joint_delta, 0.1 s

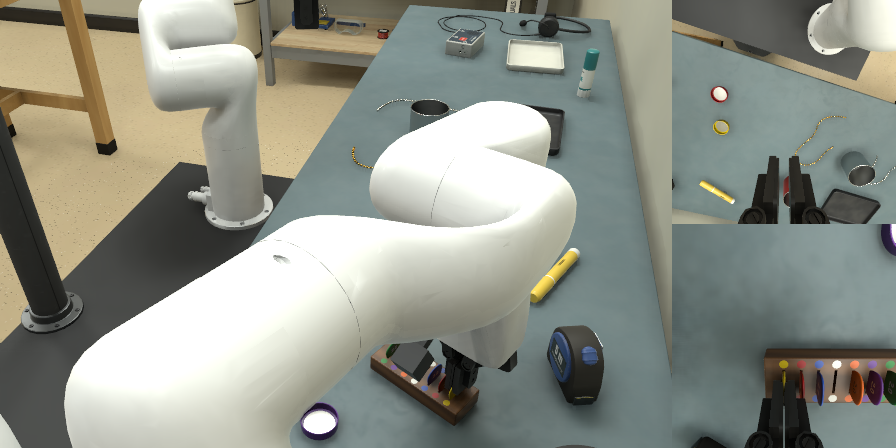R joints 142 -62 -86 107 -63 87 -174, 508 -87 55, -1 -3 -100, -89 45 -1, 1. L joints 57 -54 -14 125 -12 108 -117, 235 252 300, 0 0 -100, -30 95 0, 7. Camera 514 -540 552, -24 78 -58, 96 28 -1

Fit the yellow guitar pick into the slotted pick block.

R497497501502500496499515 L500500500500500500500501
